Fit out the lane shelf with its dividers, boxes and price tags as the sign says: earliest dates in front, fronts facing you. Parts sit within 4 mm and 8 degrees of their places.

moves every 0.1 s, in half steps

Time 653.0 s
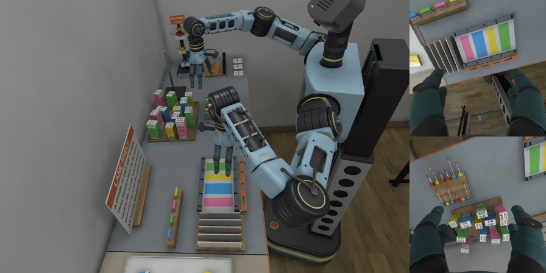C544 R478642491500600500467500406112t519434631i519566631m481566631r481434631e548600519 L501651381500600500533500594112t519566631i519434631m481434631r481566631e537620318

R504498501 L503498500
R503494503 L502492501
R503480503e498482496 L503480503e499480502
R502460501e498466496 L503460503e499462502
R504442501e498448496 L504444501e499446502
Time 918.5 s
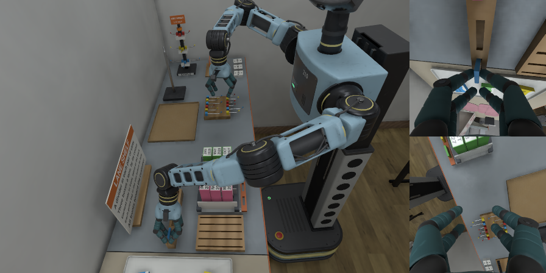C544 R500645465500600500405500532049t519467631i519532631m481532631r481467631e530592535 L446696336487588454599512494006t519510632i519488632m481492631r481510631e520614342

Li500500499m500505500r500496500
Lr500496500
Lt500495498i500508497m500506497r500495498
Lt500485493i500522489m500519488r500481489
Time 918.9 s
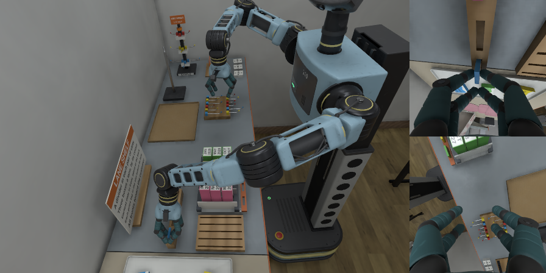C544 R500645465500600500405500532049t519467631i519532631m481532631r481467631e530592535 L446697336487588454599512494006t519510631i519488631m481494631r481508631e520614342

Lt500477487i500533479m500531477r500469478
Lt500475485i500535475m500533474r500466474
Lt500476486i500535476r500467475
Lt500477486m500532475
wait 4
L502498501
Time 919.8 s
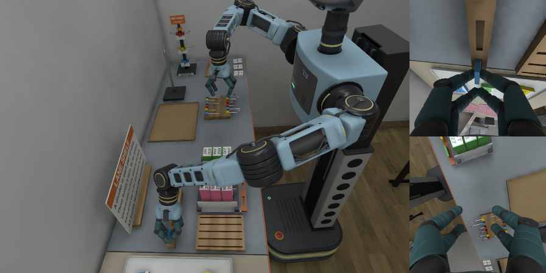C544 R500645465500600500405500532049t519467631i519532631m481532631r481467631e530592535 L446697336487588454599512494001t519508630i519491630m481496630r481506630e520614342

hold
hold
L503492500
L504482501
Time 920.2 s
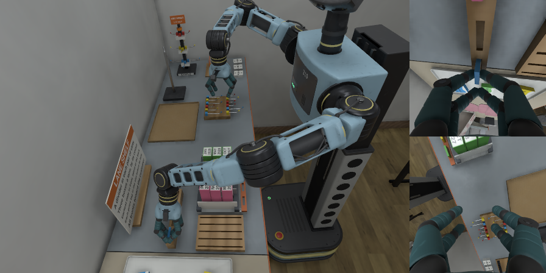C544 R500645465500600500405500532049t519467631i519532631m481532631r481467631e530592535 L446696337487588454599512494001t519508630i519491630m481496630r481506630e520614342

L510462506
L522444514499500502500
L546430529497500503500
L570422544496498505500
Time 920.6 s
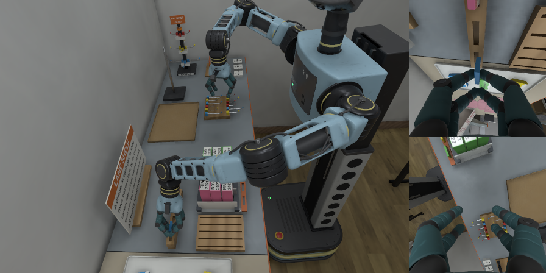C544 R500645465501600500405501532049t519467631i519532631m481532631r481467631e530592535 L450688339486587453599513494001t519508630i519491630m481496630r481506630e521609338

L591420557496498505500
L604422566496498505500
L612424569496500505500e532440469
L615426572496498505500e529442478
